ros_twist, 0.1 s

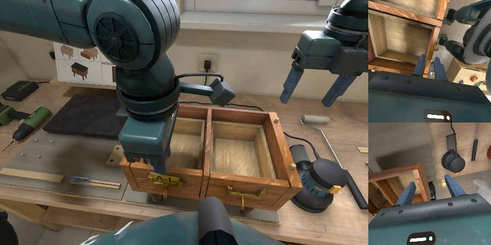R 427 -200 325, 0 0 -100, 1 -100 0, 74. L 267 71 286, 0 -1 -100, -100 0 0, 22. Base. Head 8 45. Camera 110 11 540, 70 10 -71, 14 -99 0

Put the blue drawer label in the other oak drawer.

right_twist: {linear: {x: 0.000, y: 0.000, z: 0.000}, angular: {x: 0.00, y: 0.00, z: 0.00}}
right_gripper: {position: 0.074}
left_twist: {linear: {x: 0.011, y: 0.063, z: 0.121}, angular: {x: 0.00, y: 0.00, z: 0.00}}
left_gripper: {position: 0.022}
cmd_vel: {linear: {x: 0.000, y: 0.000}, angular: {z: 0.00}}
head: {pan: 0.00, tilt: 0.00}
